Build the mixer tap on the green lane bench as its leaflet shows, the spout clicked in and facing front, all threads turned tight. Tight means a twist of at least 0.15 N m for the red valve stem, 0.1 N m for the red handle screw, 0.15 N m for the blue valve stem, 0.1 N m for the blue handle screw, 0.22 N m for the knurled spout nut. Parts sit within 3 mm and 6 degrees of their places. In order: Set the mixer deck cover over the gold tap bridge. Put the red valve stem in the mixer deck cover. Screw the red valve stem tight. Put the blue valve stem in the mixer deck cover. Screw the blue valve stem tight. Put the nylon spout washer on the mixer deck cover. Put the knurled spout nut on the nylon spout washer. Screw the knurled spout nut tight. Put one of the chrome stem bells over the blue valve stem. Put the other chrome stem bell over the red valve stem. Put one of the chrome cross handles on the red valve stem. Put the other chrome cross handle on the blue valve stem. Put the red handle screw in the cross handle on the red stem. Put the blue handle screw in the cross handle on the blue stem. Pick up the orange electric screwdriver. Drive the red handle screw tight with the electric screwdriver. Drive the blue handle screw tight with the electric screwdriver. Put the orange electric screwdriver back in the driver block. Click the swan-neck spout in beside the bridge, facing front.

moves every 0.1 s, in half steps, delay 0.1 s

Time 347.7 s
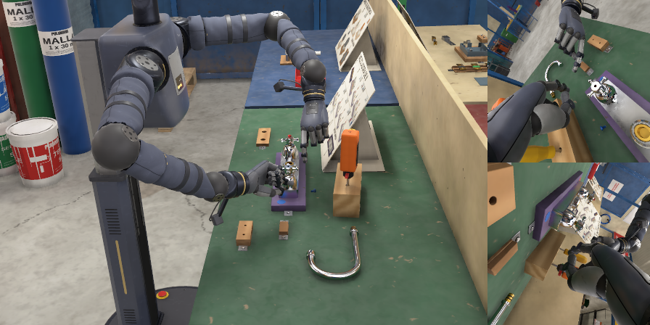C526 R517681583596526491509500600000t533578594i528610621m505540564r490537559l478537555e426617518 L536675628513599496525500597000t533422594i528390621m505460564r490463559l478462554e517609727

R500498500
hold
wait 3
Lt500502502
Lt499516516i496501502m500499502
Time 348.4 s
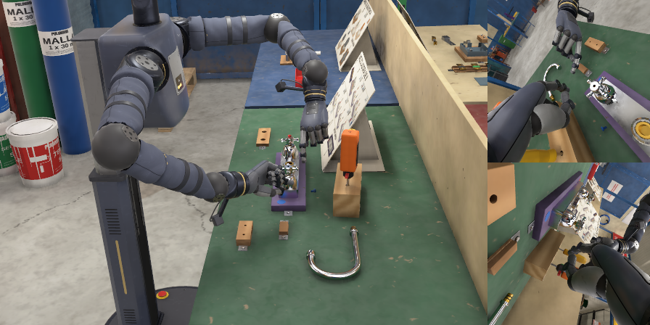C526 R517681583596526492509500600000t533578594i528610621m505540564r490537559l478537555e426617518 L536675628513599495528501596000t533422594i528390621m505460564r490463559l478462554e517610727

Lt493547531i491503502m501499505r500499501l501500501
Lt488574528i489504502m501498507r501499503l501500502
Lt487567514i492504501m501499506r500498506l501499504
Lt488548499i495502501m500498505
